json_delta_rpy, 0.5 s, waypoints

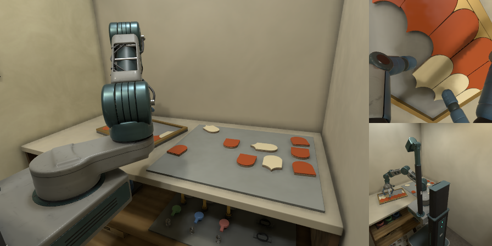R 591 228 56, 2 11 -99, 19 97 11, 66, tips 0 -43 158, 123 0 138, 0 42 157, -124 0 138. Base. Camera -218 -453 379, 84 43 -33, 43 -90 -5

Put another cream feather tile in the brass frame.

{"arm": {"position": {"x": 47.6, "y": -190.6, "z": 7.6}, "rotation": {"roll": -3.4, "pitch": 0.4, "yaw": 32.0}, "thumb": {"thumb_x": 0.0, "thumb_y": 0.4, "thumb_z": 0.0}, "index": {"index_x": 0.2, "index_y": 0.0, "index_z": -0.1}, "middle": {"middle_x": 0.0, "middle_y": 0.1, "middle_z": -0.1}, "ring": {"ring_x": 0.7, "ring_y": 0.0, "ring_z": 0.5}}}
